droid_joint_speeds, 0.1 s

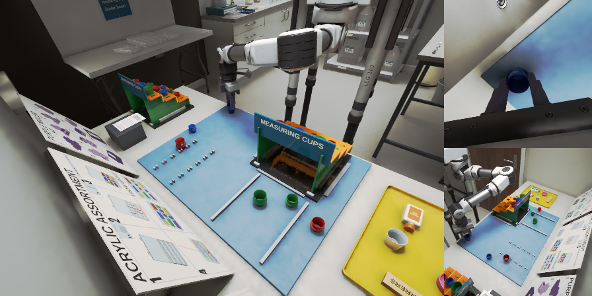R joints -9 101 100 129 -92 -75 -86, 460 -299 50, 0 0 -100, 54 84 0, 34. Torso joints 672. Base. Camera 1145 234 554, -56 -51 -66, -61 79 -9

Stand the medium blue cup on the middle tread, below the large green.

[-0.11, 0.20, -0.17, 0.04, -0.26, -0.01, 0.09, 0.72, 0.006, 0.000, 0.000, 0.00]
